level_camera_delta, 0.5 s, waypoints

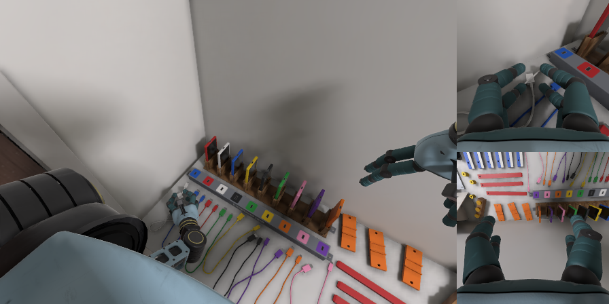R 320 344 189, 0 100 0, -82 0 57, 112, tips 19 -66 131, 19 66 131, -19 66 131, -19 -66 131. L -173 728 374, -33 36 87, 93 -3 36, 21, tips 19 18 131, 19 -19 131, -19 -19 131, -19 18 131. Base. Camera 772, 0 78 63, 100 0 0

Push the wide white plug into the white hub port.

R500500500 L501514501499489504501i500500500m500500500r500500500 B500500500
